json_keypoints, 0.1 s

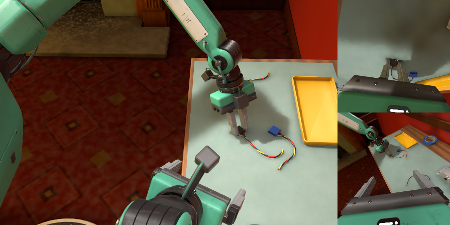R 535 16 249, 28 73 -63, 92 -40 -5, 110. L 620 326 15, 24 -35 -91, 83 56 0, 21. Camera 536 -304 789, -11 65 -75, 99 10 -6
{"right": {"points": [501.6, -71.7, 323.8, 475.7, 41.4, 252.1, 594.9, -10.2, 245.4]}, "left": {"points": [591.3, 367.6, 124.3, 636.7, 337.8, 15.2, 602.4, 314.5, 15.2]}}

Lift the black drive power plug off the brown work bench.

{"right": {"points": [501.7, -71.8, 323.6, 475.9, 41.5, 251.9, 595.0, -10.2, 245.3]}, "left": {"points": [591.2, 367.7, 124.9, 627.6, 331.8, 15.9, 611.0, 320.5, 15.9]}}
